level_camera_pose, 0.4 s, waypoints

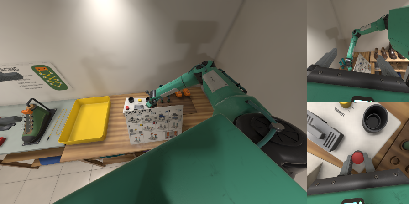R -26 777 544, -17 97 17, 70 0 71, 30. L -354 195 170, 93 10 36, 30 37 -88, 110. Base. Head -27 52. Camera 858, 0 79 62, 100 0 0
R493694386483597517570500571030 L412549292593510536530537412110 B500500500 E500500

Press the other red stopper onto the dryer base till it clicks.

R494693386484597516570500571020 L411549294593511536530537412110 B500500501
